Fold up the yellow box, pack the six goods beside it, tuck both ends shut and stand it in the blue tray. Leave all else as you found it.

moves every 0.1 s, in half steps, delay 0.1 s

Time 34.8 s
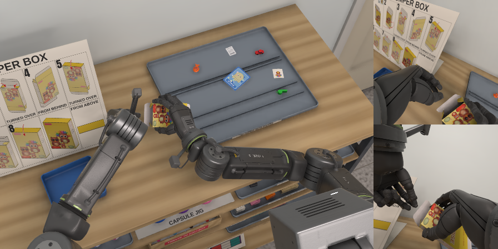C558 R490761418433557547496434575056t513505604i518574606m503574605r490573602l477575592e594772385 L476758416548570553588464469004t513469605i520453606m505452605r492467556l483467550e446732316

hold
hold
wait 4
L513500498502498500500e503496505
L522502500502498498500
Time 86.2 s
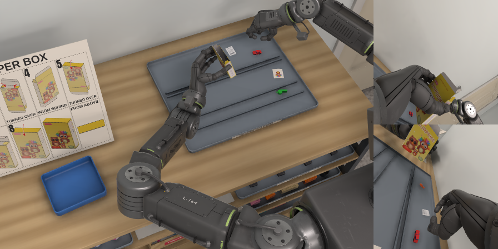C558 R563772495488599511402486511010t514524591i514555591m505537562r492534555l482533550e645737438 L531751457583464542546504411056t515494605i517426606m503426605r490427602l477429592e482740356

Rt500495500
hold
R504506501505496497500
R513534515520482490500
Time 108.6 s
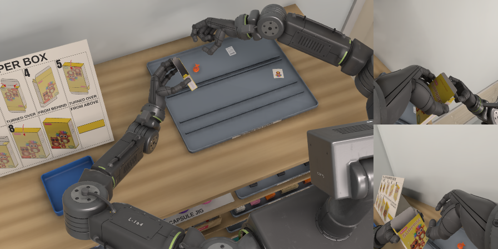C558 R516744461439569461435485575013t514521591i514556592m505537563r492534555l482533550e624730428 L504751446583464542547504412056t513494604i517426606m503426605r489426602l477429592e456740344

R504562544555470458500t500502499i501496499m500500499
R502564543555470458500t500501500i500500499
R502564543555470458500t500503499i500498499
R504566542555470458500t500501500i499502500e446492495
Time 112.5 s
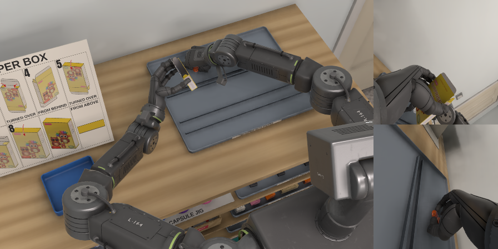C558 R518796484507594534402500522007t515526590i515553591m506537559r492534553l482533548e597739423 L504751446583464542546504412056t512494604i518426606m504426606r489426602l477429592e456740344

Rr500501499l500501499
Rm500500499r500501499
Lt501477497
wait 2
R504492499
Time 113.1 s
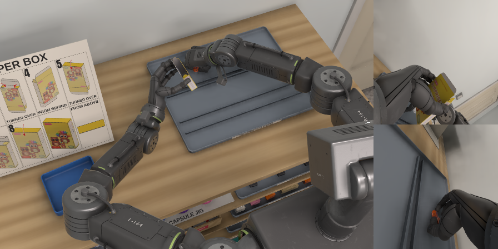C558 R518796484507594534402500522007t515526590i515553591m506537557r492535551l482534547e597739423 L504751446583464542547504412056t513494604i518426606m504426606r489426602l477429592e456740344

R505476497
R505430495490508508500
R504388489480516517500t500502499
R503366472466526526500
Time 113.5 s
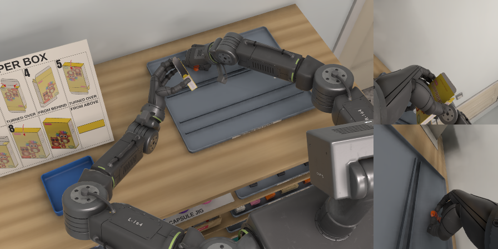C558 R518793484507594532403499523007t515526590i515553591m506537557r492535551l482534547e598737424 L504751446583464542546504412056t513494604i518426606m504426606r489426602l477429592e456740344

R505370454459532533500i501498499
R505380442454536538500e558454514
R507388436451536539500
R507390434451536539500
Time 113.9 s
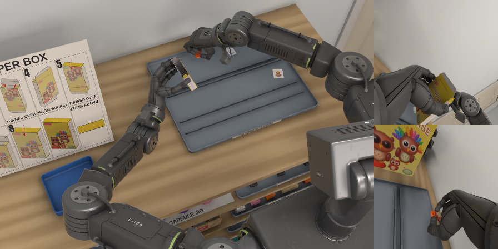C558 R518771477494599511409490541006t515526590i515553592m506537557r492535551l482534547e607729427 L504751446583464542546504412056t513494604i518426606m504426606r489426602l477429592e456740344

R505390432449536539500
R506390430449538539500
R506392430450538537500
R501398431452538537500
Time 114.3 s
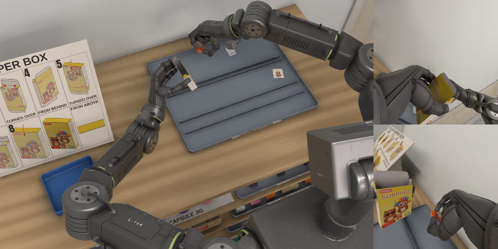C558 R518749464468593484426486566006t515526590i515553591m506537557r492535551l482534547e620722428 L504751446583464542546504412056t513494604i518426606m504426606r489426602l477429592e456740344

R489410431451536539500e531484498
R455446428451536539500e500496500
R426482430454534538500e469506502
R431504448466524526500e461512502
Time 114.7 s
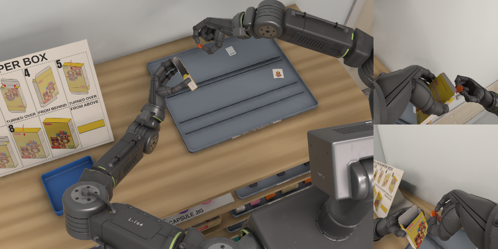C558 R515736453446579471443491582006t515526590i515553591m506537557r492535551l482534547e624720428 L505751446583464542546504412056t513494604i518426606m504426606r489426602l477429592e456740344

Re475510501
hold
R503498496
Lt502477497m499507499
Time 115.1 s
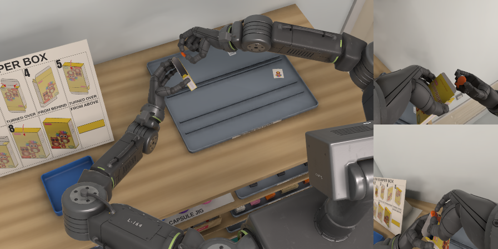C558 R506736447435568466453498588006t515526590i515553591m506537557r492535551l482534547e620721428 L504751446583463542547504412056t513494604i518426606m504426606r489426602l477429592e456740344

hold
hold
hold
hold
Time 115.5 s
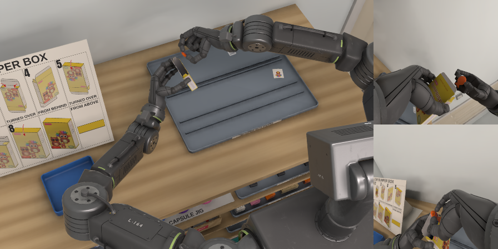C558 R506736446435568466453498588006t515526590i515553591m506537557r492535551l482534547e620721428 L504751446583464542547504412056t514494604i517426606m503426605r489427602l477429592e456740344

R484516489
R469534482
R473548484 Lt499477497m501507499
R491548494
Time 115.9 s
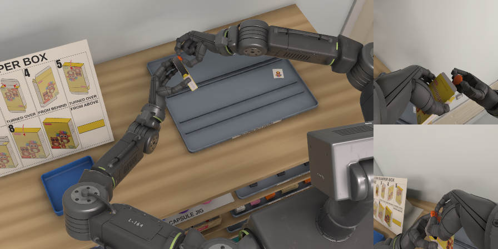C558 R503739445435568466452499588006t515526590i515553591m506537557r492535551l482534547e618722428 L505751446583464542547504412056t514494604i517426606m503426605r489427602l477429592e456740344

R504532499
hold
hold
hold
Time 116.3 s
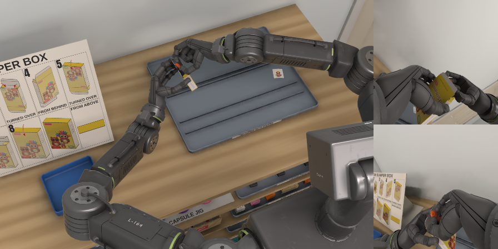C558 R503745445435568466453498588006t515526590i515553591m506537557r492535551l482534547e617726428 L505751446583464542546504412056t514494604i517426606m503426605r489427602l477429592e456740344

hold
Rt500501500
Rt499500500i500499500
Rt500499500i500501500
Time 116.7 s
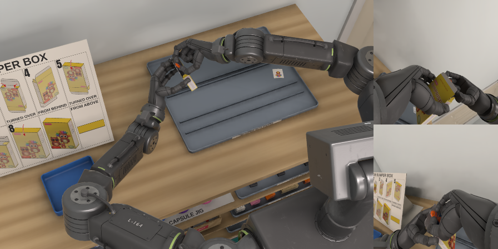C558 R503745445435568466453498588006t514526590i516552591m506537557r492535551l482534547e617726428 L504751446583464542547504412056t514494604i517426606m503426605r489427602l477429592e456740344

Rt500498500i500502500
Rt500496500i499506500m500500502r500500502l500500501
Rt500496500m500500504r500499502 Lt498477497
Ri499503500r500499503l500500501
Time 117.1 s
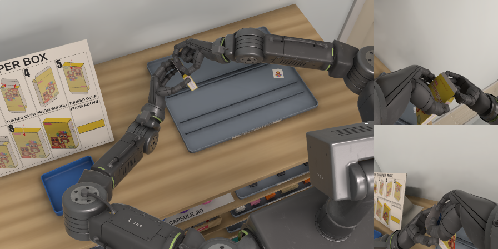C558 R503745445435568466453498588011t514523590i515556591m506537558r492535552l482534547e617726428 L504751446583464542547504412056t514494604i517426606m503426605r489427602l477429592e456740344

Rm500500503r500500502l500500501
R512486502r500500502l500500501
R532464513l500500501
R564446529500502498500t499494501i499506500
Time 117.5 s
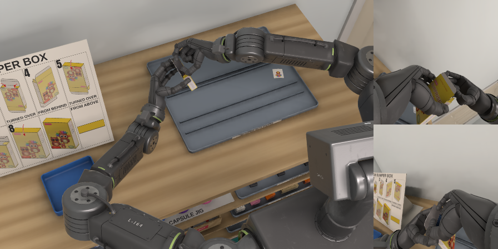C558 R504743445435568466452498588013t514521590i514558591m506537562r492534555l482534548e618725428 L504751446583464542547504412056t512494604i517426606m503426605r489426602l477429592e456740344

R595440543502504492500l501499502e568468495
R618468552505508476500t499495500e573466492
R628512554510514459500l500499501e565468490
R628554552513518443500e555474489
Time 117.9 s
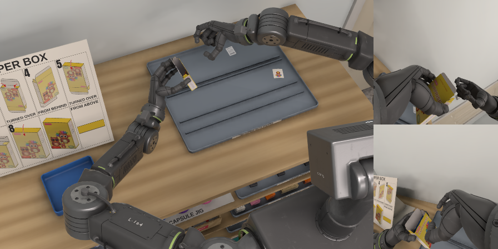C558 R519736453439573469455500590022t513516591i513563591m506537562r492534555l482533550e627721428 L505751446583464542546504412056t512494604i517426606m503426605r489426602l477429592e456740344

R624574551516520438500e541478490
R624582551517522434500l501500500e530482492
R624584551517522434500e522490494
R624584551517522434500e513494496 Lt501478497
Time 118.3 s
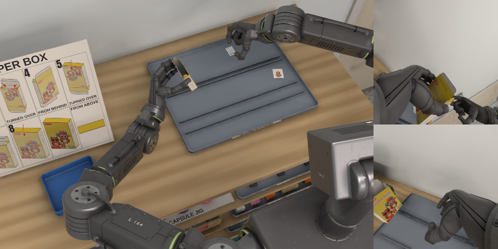C558 R541749463465592483467505594022t513516590i513564591m506537562r492534555l482533550e636717426 L504751446583464542547504412056t512494604i517426606m503426605r489426602l477429592e456740344

R624586551515522434500e507480495
R624586551516522432500e491458496
R624586553518522432500e478450498
R619586550517522436500e469458500
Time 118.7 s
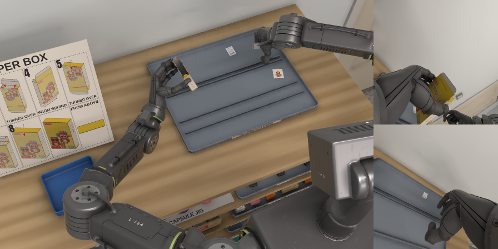C558 R563764473501600495482506598022t513516590i513564591m506537562r492534555l482533550e639714425 L505751446583464542547504412056t513494604i517426606m503426605r489426602l477429592e456740344

R607590546516520442500e462486507
R581592534513516456500e461512511
R549592520e467534514
R521576508
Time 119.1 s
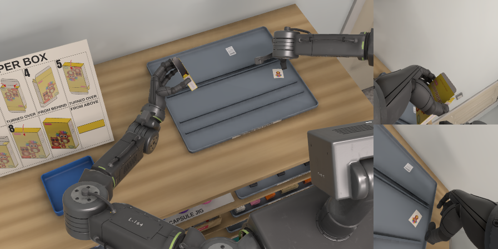C558 R581780481531595501494501600022t513516590i513564591m506537562r492534555l482533550e634710425 L505751446583464542547504412056t513494604i517426606m503426605r489426602l477429592e456740344

R506546499503500496500
hold
hold
hold
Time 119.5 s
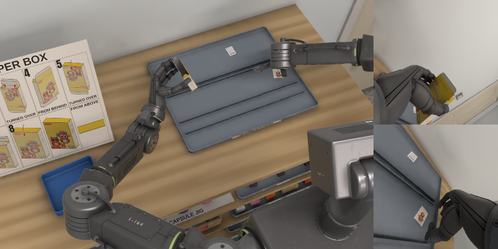C558 R583788481534594502494500600022t513516590i513564591m506537562r492534555l482533550e632714426 L505751446583464542547504412056t513494604i517426606m503426605r489426602l477429592e456740344

hold
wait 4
R495520497t500499500
R489540494502500500500
R489546494
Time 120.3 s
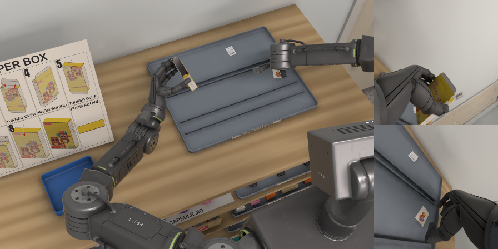C558 R582790481534594502494500600023t513515590i513564591m506537562r492534555l482533550e632714426 L505751446583464542547504412056t513494604i517426606m503426605r489426602l477429592e456740344

R493534496
R498516498
hold
hold
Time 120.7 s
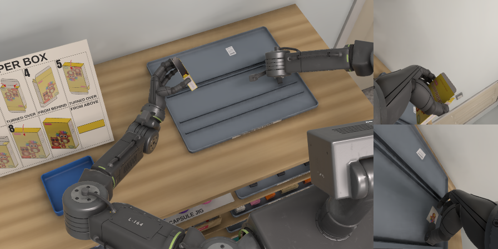C558 R581795481534594503494499600023t513515590i513564591m506537562r492534555l482533550e629718427 L504751446583464542547504412056t513494604i517426606m503426605r489426602l477429592e456740344

hold
hold
R500500498
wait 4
R500500498
hold
hold
hold
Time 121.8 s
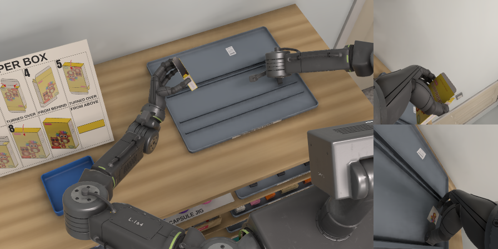C558 R581796481534594503494499600023t513515590i513564591m506537562r492534555l482533550e629719427 L505751446583464542547504412056t513494604i517426606m503426605r489426602l477429592e456740344

hold
hold
R502498498502500498500
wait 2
R500498498502500500500
Rt500502500i500497500
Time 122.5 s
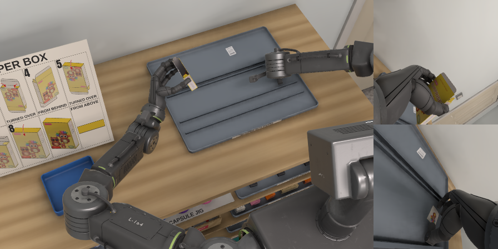C558 R581796481535594504494498600023t513515590i513564591m506537562r492534555l482533550e629719427 L504751446583464542547504412056t513494604i517426606m503426605r489426602l477429592e456740344

Rt501504500i501495500
hold
Rt501503500i501495500
Rt500503500i500495500
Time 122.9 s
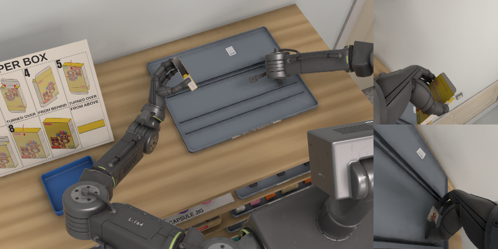C558 R581796481534594504494497600017t514518590i514559591m506537562r492534555l482533550e629719427 L505751446583464542547504412056t513494604i517426606m503426605r489426602l477429592e456740344

Ri500495500
Rt500503500i500495500
Rt500503500i500495500
Rt501503500i501495500
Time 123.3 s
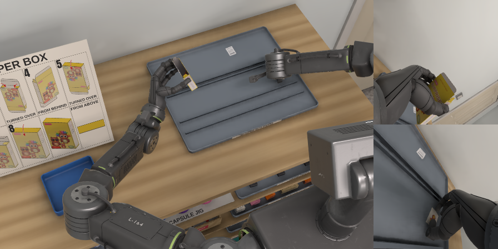C558 R581796481534594504494497600012t514521590i515554592m506537562r492534555l482533550e629719427 L504751446583464542547504412056t513494604i517426606m503426605r489426602l477429592e456740344

Rt501504500i501495500
Rt500504500i500495500
Rt500504500i500495500
Rt500503500i501495500
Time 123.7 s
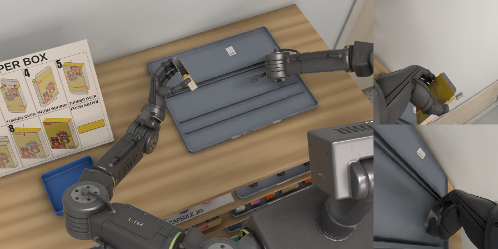C558 R581796481534594504494497600005t515525590i515548592m506537562r492534555l482533550e629719427 L504751446583464542547504412056t513494604i517426606m503426605r489426602l477429592e456740344

Rt500503500i501495499
Rt500504500
Rt500504500
Rt500504500
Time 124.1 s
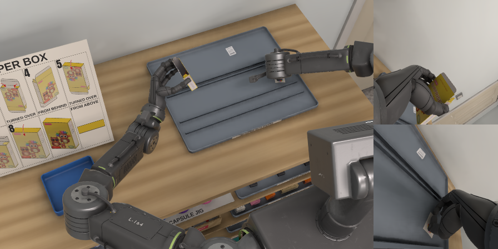C558 R581796481534594504494497600000t515530590i516542591m506537562r492534555l482533550e629719427 L505751446583464542547504412056t513494604i517426606m503426605r489426602l477429592e456740344

Rt500504500
Rt500505500
Rt500505500
Rt500501499i500498499l500500499
